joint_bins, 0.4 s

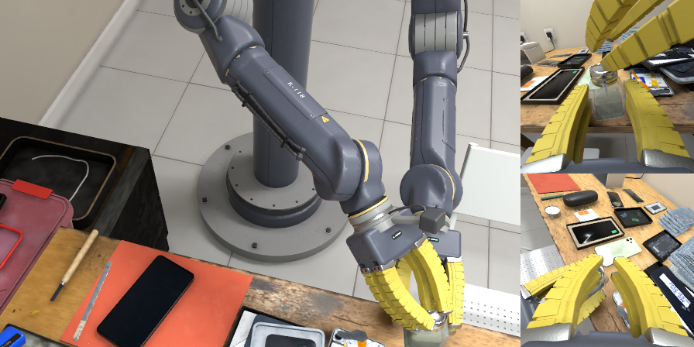R joints 57 -14 -62 34 -153 26 -3, 821 231 104, 67 53 -52, 67 -73 11, 16. L joints 21 10 -13 65 -120 0 -45, 799 244 39, 99 -13 -10, -13 -99 0, 54. Camera 1163 12 843, -62 -3 -79, -6 100 1

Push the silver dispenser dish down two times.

129 122 128 111 146 116 115 35 128 128 128 128 128 128 128 103
